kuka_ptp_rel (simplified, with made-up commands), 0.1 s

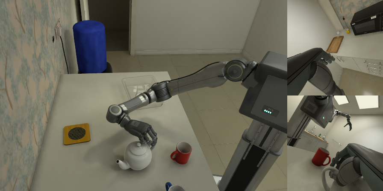R joints 15 53 71 124 -109 -90, 465 -475 98, -12 57 -81, -7 81 58, 7, tips 21 42 146, 29 68 149, 6 65 147, -12 51 67, -26 49 61. L joints 22 136 124 119 -54 37, 446 406 532, 0 0 -100, -100 0 0, 114, tips 18 13 147, 25 -124 148, 5 -124 149, -15 -125 145, -33 -123 122. Torso joints 931. Camera 1137 -98 994, -66 -44 -61, -59 80 6

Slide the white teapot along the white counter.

R: GRIP(0.0)
L: PTP_REL {A1 -0.06, A2 0.02, A3 -0.03, A4 0.01, A5 0.04, A6 -0.03}
